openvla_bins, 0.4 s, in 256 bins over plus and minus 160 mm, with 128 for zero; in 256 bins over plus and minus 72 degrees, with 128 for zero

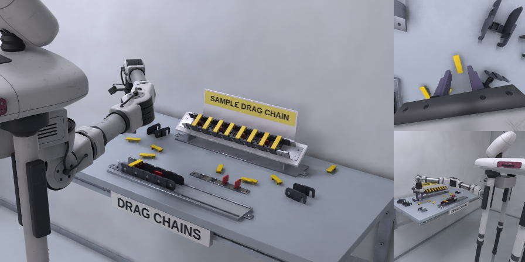R -227 -12 2099, -3 93 37, 9 -37 92, 38. Base. Camera 1674, 4 -93 -37

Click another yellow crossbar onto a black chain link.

126 150 136 128 128 128 88 128 128 128
